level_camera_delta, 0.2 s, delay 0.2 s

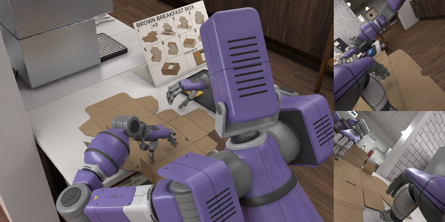R 24 885 1218, -59 79 -17, -76 -62 -22, 39, tips 15 20 125, 21 74 125, 4 74 125, -12 75 122. L -28 898 948, 11 99 9, -76 14 -63, 88, tips 15 5 124, 21 -98 125, 4 -98 125, -13 -98 122. Base. Camera 1783, -1 60 80, 100 2 0

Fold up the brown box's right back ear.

R496504496500500500501t500500500i500500500m500500500r500500500 L499508499499500500501i500501500m500500500r500500500 B500500500
